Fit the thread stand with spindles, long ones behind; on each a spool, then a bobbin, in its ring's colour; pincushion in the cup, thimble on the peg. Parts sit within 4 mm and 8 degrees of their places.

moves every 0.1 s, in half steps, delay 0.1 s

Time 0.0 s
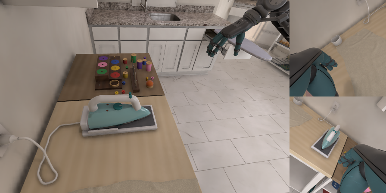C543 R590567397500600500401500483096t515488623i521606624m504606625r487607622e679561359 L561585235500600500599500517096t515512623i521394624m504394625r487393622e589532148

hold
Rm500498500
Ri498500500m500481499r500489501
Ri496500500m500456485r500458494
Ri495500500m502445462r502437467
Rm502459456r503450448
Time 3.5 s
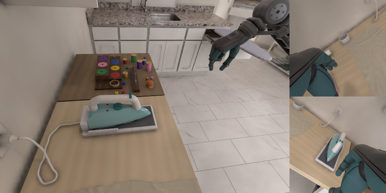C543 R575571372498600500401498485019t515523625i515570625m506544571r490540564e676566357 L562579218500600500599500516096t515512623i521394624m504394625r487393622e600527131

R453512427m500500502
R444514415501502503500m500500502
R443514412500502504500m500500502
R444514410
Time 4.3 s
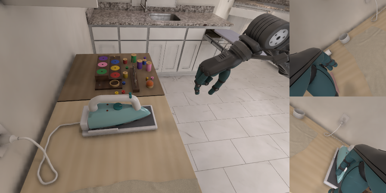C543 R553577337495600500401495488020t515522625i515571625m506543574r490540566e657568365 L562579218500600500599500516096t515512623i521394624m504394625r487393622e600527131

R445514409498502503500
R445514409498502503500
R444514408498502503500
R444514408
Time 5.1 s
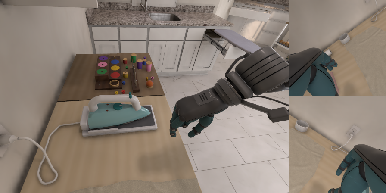C543 R530583301491600500401491491020t515522625i515571625m506543574r490540566e621575358 L562579218500600500599500516096t515512623i521394624m504394625r487393622e600527131

hold
R499502497
hold
hold
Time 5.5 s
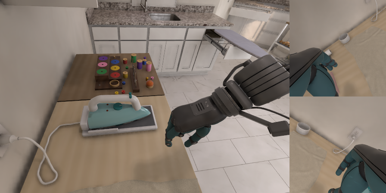C543 R529584298490600499401490491020t515522625i515571625m506543574r490540566e620576356 L562579218500600500599500516096t515512623i521394624m504394625r487393622e600527131

B500499500
B500494500
B500488500
B500482500
B500476500
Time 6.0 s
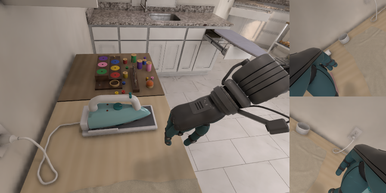C543 R528584301490600499401490491020t515522625i515571625m506543574r490540566e619576361 L562579221500600500599500516096t515512623i521394624m504394625r487393622e599527135

B500470500
B500464500
B500458501
B500454501
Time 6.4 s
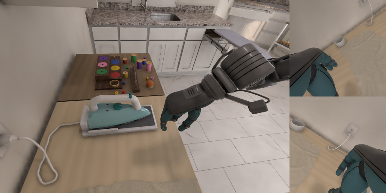C543 R526584315490600499401490491020t515522625i515571625m506543574r490540566e616576375 L560579234500600500599500516096t515512623i521394624m504394625r487393622e597527150

B500449500
B499445500
B499441500
B500437501
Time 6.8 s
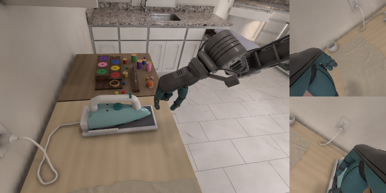C543 R522584336490600499401490491020t515522625i515571625m506543574r490540566e613576398 L556579256500600500599500517096t515512623i521394624m504394625r487393622e594527172

B500434501
B500431501
B500429500
B499427500
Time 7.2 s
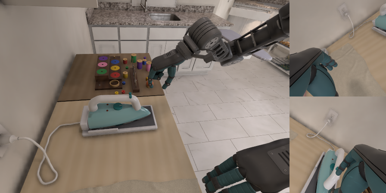C543 R518584364490600499401490491020t515522625i515571625m506543574r490540566e608576426 L552579284500600500599500517096t515512623i521394624m504394625r487393622e589527201

B499425500
R502500501 B500424501
B500424501
B499424501
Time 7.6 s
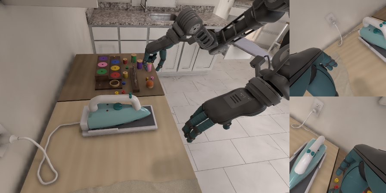C543 R512584395490600499401490491020t515522625i515571625m506543574r490540566e602576458 L547579315500600500599500517096t515512623i521394624m504394625r487393622e584527232

B499425500
B499426500
B499428500
B500429501
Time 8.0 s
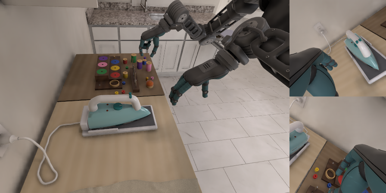C543 R507584427490600499401490491020t515522625i515571625m506543574r490540566e598576489 L542579346500600500599500517096t515512623i521394624m504394625r487393622e579527263

B500432501
B499435501
B499439500
B500442500
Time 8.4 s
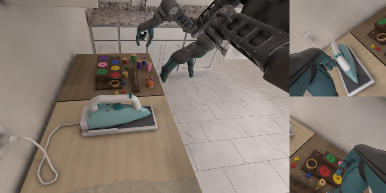C543 R503584454490600499401490491020t515522625i515571625m506543574r490540566e593576516 L537579374500600500598500517096t515512623i521394624m504394625r487393622e575527291

B500446500
B499451500
B499456500
B500461501
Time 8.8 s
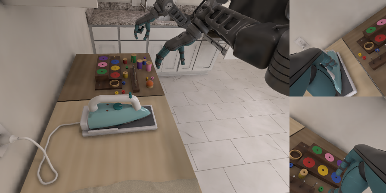C543 R499584476490600499401490491020t515522625i515571625m506543574r490540566e589576537 L534579396500600500599500517096t515512623i521394624m504394625r487393622e572527312

B500466501
B499472500
B499478500
B500484500
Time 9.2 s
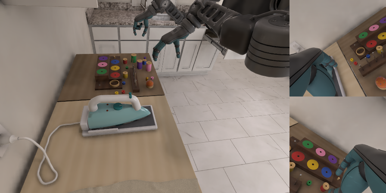C543 R497584490490600499401490490020t515522625i515571625m506543574r490540566e587576549 L532579410500600500598500517096t515512623i521394624m504394625r487393622e570527324

B500490500
B500496501
B500499510
B500500527
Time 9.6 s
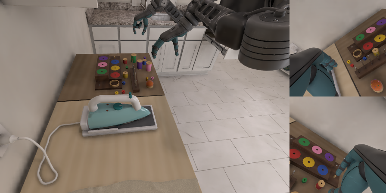C543 R496584493490600499401490490020t515522625i515571625m506543574r490540566e586576552 L531579413500600500598500518096t515512623i521394624m504394625r487393622e570527326

B500500545
B500500557
B500500562
B500500559
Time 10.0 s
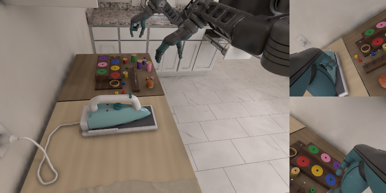C543 R491584475491600498403490477020t515522625i515571625m506543574r490540566e570576544 L536579400500600500595500531096t515512623i521394624m504394625r487393622e589527319

B500500549
B500500534
hold
hold
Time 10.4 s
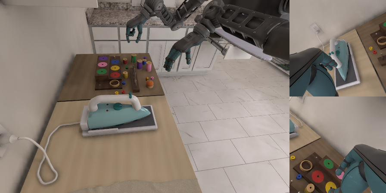C543 R488584457491600497407490465020t515522625i515571625m506543574r490540566e560576538 L543579389500600500590500543096t515512623i521394624m504394625r487393622e603527315

hold
hold
hold
R500512504
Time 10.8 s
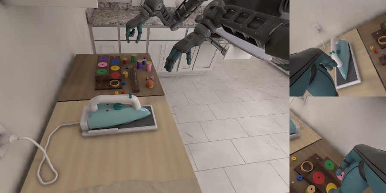C543 R488584457491600497407490465020t515522625i515571625m506543574r490540566e560576538 L543579389500600500591500543096t515512623i521394624m504394625r487393622e602527316

R499528513
R500556523
R500578528502502501500
R500590528
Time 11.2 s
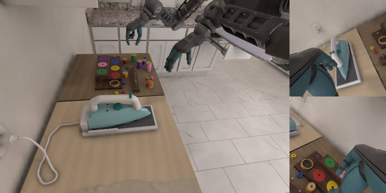C543 R488592461491600497407490465020t515522625i515571625m506543574r490540566e567576542 L543579389500600500591500543096t515512623i521394624m504394625r487393622e602527316

R501588526
R498568522
R498546515499500502500
R499526506
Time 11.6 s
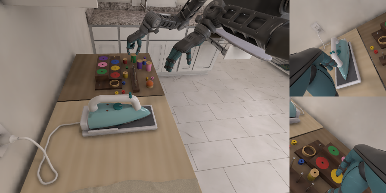C543 R488608466491600497407490465020t515522625i515571625m506543574r490540566e574576545 L543579389500600500591500543096t515512623i521394624m504394625r487393622e602527316

R501516503
hold
hold
R500500500
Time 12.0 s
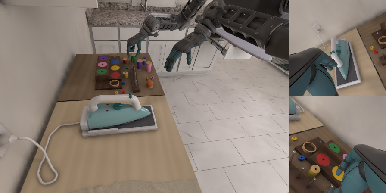C543 R488611466490599497407489465020t515522625i515571625m506543574r490540566e575576545 L543579389500600500590500543096t515512623i521394624m504394625r487393622e602527316

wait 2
R499506502t500506500i500495500
R499514502
R501522503t500506500i500495500
R502526501t500505500i500495500
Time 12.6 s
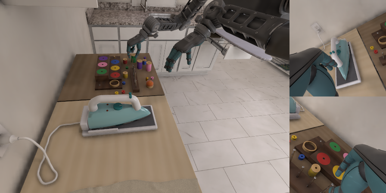C543 R488614467490599497407490465012t515528625i516566626m506543574r490540566e576577545 L543579389500600500591500543096t515512623i521394624m504394625r487393622e602527316

R500526500t500504499i500495499
R500526500t500502500i500497500
R500524500t500505499i500495499
R500518500t499499500i499501500
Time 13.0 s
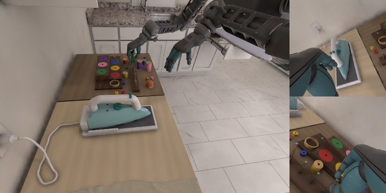C543 R488619467490599497407490465005t516532624i516562625m506543574r490540566e578577544 L543579389500600500591500543096t515512623i521394624m504394625r487393622e602527316

Rt499499500i499501500
hold
R500500500
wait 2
R500500500500502500500t500505500i500496500
hold
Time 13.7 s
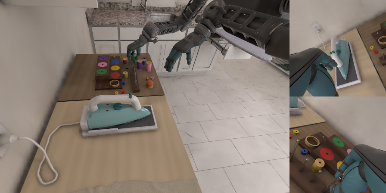C543 R488620467490599497407489466005t515532624i515562625m506543574r490540566e578578543 L543579389500600500591500543096t515512623i521394624m504394625r487393622e602527316

Rt500505500i500495500
Rt500504500i501495500
Rt500504500i501495500
Rt500504500i501495500
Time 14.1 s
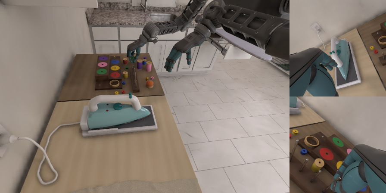C543 R488620467490599497407489466000t515538625i516556626m506543574r490540566e578578543 L543579389500600500590500543096t515512623i521394624m504394625r487393622e602527316

Rt500502499i500498499
R500502500t500503498i500496498m500500498r500500498
Rm500500497r500500497
R500498500t501505499i501495499m500500497
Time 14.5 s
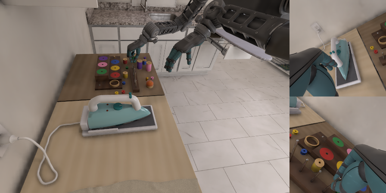C543 R488620467490599497407489466000t515538624i516555625m506544572r490540564e578578543 L543579389500600500590500543096t515512623i521394624m504394625r487393622e602527316

R500486500m500500497r500501498
R500470500
R497454501
R492444502e474486512
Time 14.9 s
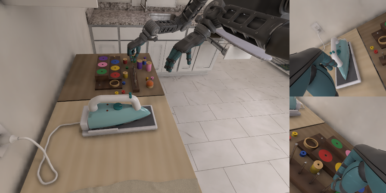C543 R488615467490599497407489466000t515538625i516555626m506544570r490541562e577577544 L543579389500600500591500543096t515512623i521394624m504394625r487393622e602527316

R468450511e462484510
R442464519e454484503
R422476525e449484495
R408482529500498500500e444484492
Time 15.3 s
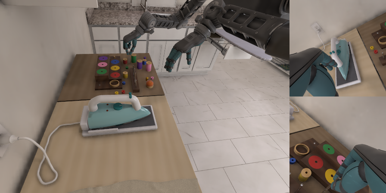C543 R477607470490599497406490466000t515538625i516555626m506544570r490541562e568574545 L543579389500600500590500543096t515512623i521394624m504394625r487393622e602527316

R400486531
R399488532
R400492531
R402496532
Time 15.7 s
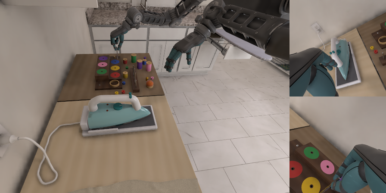C543 R456604477490599497407490466000t515538625i516555626m506544570r490541562e555570542 L543579389500600500590500543096t515512623i521394624m504394625r487393622e602527316

R405498529
R411502528
R432504520
R455506513
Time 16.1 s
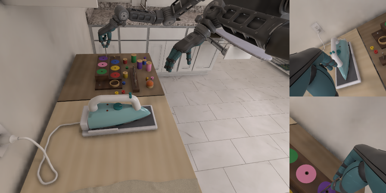C543 R438604483490599497407490466000t515538625i516555626m506544570r490541562e545567536 L543579389500600500590500543096t515512623i521394624m504394625r487393622e602527316

R477508507
R488508504
hold
hold
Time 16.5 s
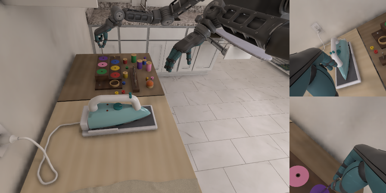C543 R434605485490599497407490466000t515538625i516555626m506544570r490541562e543567534 L543579389500600500591500543096t515512623i521394624m504394625r487393622e602527316

hold
hold
hold
R501502503
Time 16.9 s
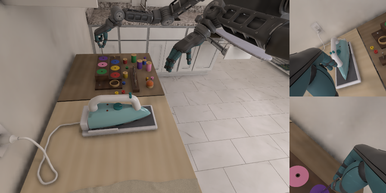C543 R434605485490599497407490466000t515538625i516555626m506544570r490541562e543567534 L543579389500600500591500543096t515512623i521394624m504394625r487393622e602527316

R500506504
R500508504
R501506503
R501504503
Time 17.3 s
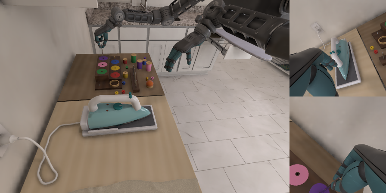C543 R434607485490599497407490466000t515538625i516555626m506544570r490541562e543567534 L543579389500600500590500543096t515512623i521394624m504394625r487393622e602527316

R499502502
R500504500
R498506499
hold
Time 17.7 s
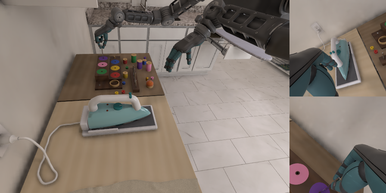C543 R434608486490599497407490466000t515538625i516555626m506544570r490541562e543567534 L543579389500600500590500543096t515512623i521394624m504394625r487393622e602527316

R500500500
hold
hold
R499508502
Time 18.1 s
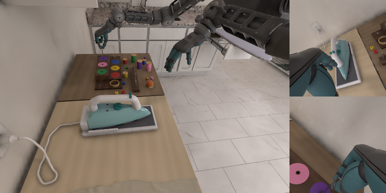C543 R434608485490599497407490466000t515538625i516555626m506544570r490541562e543567534 L543579389500600500590500543096t515512623i521394624m504394625r487393622e602527316

R499516502499500497500
R500522500
R498518499
R500512500
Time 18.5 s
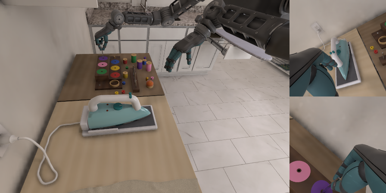C543 R434611486491600497406491466000t515538625i516555626m506544570r490541562e543568533 L543579389500600500590500543096t515512623i521394624m504394625r487393622e602527316

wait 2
Rt501503499i500496499
Rt500501500i500499500
Rt500499500i500501500
R501498498t500497500i500503500
R510494492t500495500i500505500
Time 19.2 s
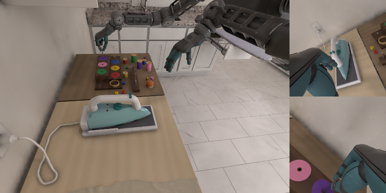C543 R434612486491600497406491466000t515537625i516556626m506544569r490541562e543568533 L543579389500600500591500543096t515512623i521394624m504394625r487393622e602527316

R520488482t500493500i499507500m500500502r500499502
R541486464t500496500r500499503
R559486445i499503500m500500502
R572490431m500500502r500500502
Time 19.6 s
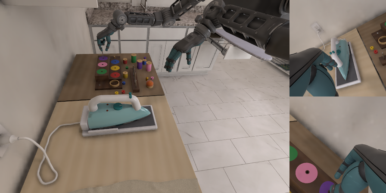C543 R442609478491600497406490466007t515531625i515563626m506544572r490540565e547570534 L543579389500600500591500543096t515512623i521394624m504394625r487393622e602527316

R574492428m500500502
R576494429500500500500m500500502
R577496427
R577500427
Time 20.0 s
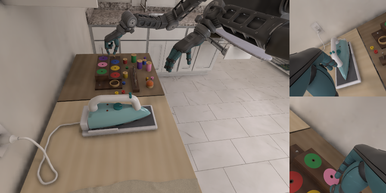C543 R458608463491600497407490466007t515531625i515563626m506544574r490540566e553575532 L543579389500600500590500543096t515512623i521394624m504394625r487393622e602527316

R575500426500500500500
R577502427
R577502427
R577504427
